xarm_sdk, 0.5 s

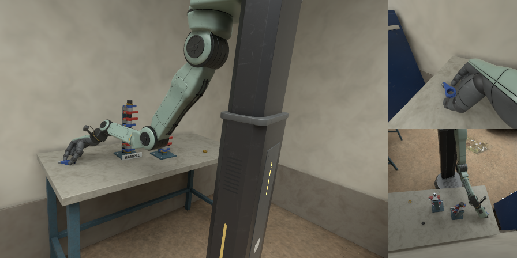R 772 111 758, 3 57 -82, 100 -6 0, 25, tips 20 26 149, 20 87 150, 8 53 89, -14 48 79. Base. Camera -320 626 1205, 54 -81 -21, -82 -57 9
arm.set_servo_cartesian([771.8, 111.5, 758.5, -180.0, -35.1, 86.8])
arm.set_gripper_position(184)
arm.move_thumb(20.0, 25.6, 148.5)
arm.move_index(19.7, 86.7, 150.2)
arm.move_middle(7.9, 52.6, 89.1)
arm.move_ring(-13.7, 48.3, 79.2)
base.move(0.0, 0.0, 0.0)

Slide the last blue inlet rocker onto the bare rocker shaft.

arm.set_servo_cartesian([771.6, 111.5, 757.2, -179.9, -35.1, 86.7])
arm.set_gripper_position(97)
arm.move_thumb(19.2, 31.8, 148.6)
arm.move_index(20.9, 75.6, 150.3)
arm.move_middle(7.8, 52.9, 88.9)
arm.move_ring(-13.4, 48.3, 78.7)
